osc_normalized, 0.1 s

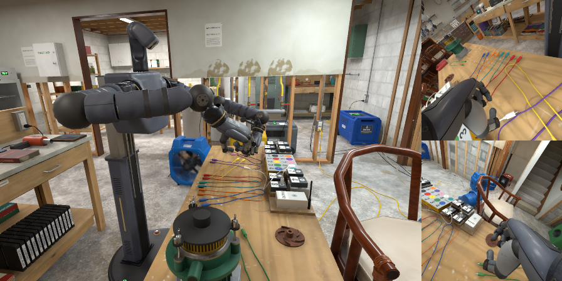R 540 -329 274, -5 27 -96, 98 17 0, 11, tips 17 28 106, 18 66 108, 6 44 74, -10 40 66, -21 39 60. L 538 143 82, -9 3 -100, 30 95 0, 8, tips 18 -31 106, 18 -63 108, 7 -44 74, -10 -40 66, -21 -39 59. Base. Camera 625 -1016 532, -23 93 -30, 97 23 -3

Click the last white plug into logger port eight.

[0.000, 0.000, 0.000, 0.000, 0.000, 0.000, 0.75, 0.000, 0.000, 0.000, 0.000, 0.000, 0.000, 0.000, 0.000, 0.000, 0.000, 0.000, 0.000, 0.000, 0.000, 0.000, -0.015, 0.063, -0.082, 0.028, 0.078, -0.047, 0.84, 0.000, 0.000, 0.000, 0.000, 0.000, 0.000, 0.000, 0.000, 0.000, 0.000, 0.000, 0.000, 0.000, 0.000, 0.000, 0.000, 0.000, 0.000]
